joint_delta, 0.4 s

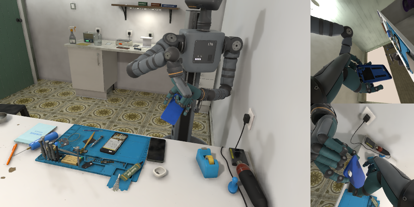R joints 50 51 -33 109 71 -98 -21, 429 -229 156, -3 -33 -94, 52 80 -30, 56, tips 15 -2 124, 15 96 125, 6 44 74, -10 40 66, -21 39 60. L joints 5 1 -46 103 91 -20 -156, 383 -197 169, 85 -53 4, 51 80 -33, 43, tips 14 -8 124, 15 -85 125, 6 -45 63, -10 -43 56, -22 -42 51. Torso joints 565. Camera 1206 -467 558, -88 17 -43, 16 99 5

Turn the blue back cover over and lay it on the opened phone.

R485506501512498509504499t500501500i500499500m500500500r500500500l500500500 L500500500500501500499485t501480498i502520498m500501500r500501500l501500500
